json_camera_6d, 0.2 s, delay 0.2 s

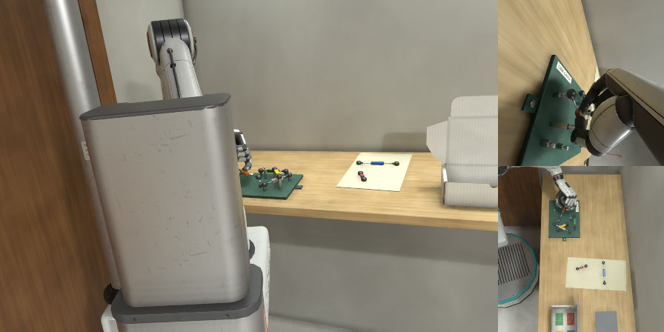R -15 24 1371, 57 78 -26, 72 -33 61, 0, tips 24 52 154, 26 80 157, 9 64 89, -14 61 79, -32 60 72. Camera 496, -11 -94 -31
{"arm": {"position": [-0.015, 0.024, 1.371], "rotation": [-0.393, 0.536, 0.747, 0.720, -0.326, 0.612], "gripper": 0.000, "thumb": [0.024, 0.052, 0.154], "index": [0.026, 0.080, 0.157], "middle": [0.009, 0.064, 0.089], "ring": [-0.014, 0.061, 0.079], "little": [-0.032, 0.060, 0.072]}}

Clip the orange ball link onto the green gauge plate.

{"arm": {"position": [-0.013, 0.025, 1.370], "rotation": [-0.394, 0.536, 0.747, 0.720, -0.326, 0.613], "gripper": 0.000, "thumb": [0.025, 0.057, 0.151], "index": [0.027, 0.074, 0.154], "middle": [0.009, 0.064, 0.090], "ring": [-0.015, 0.062, 0.079], "little": [-0.031, 0.059, 0.072]}}
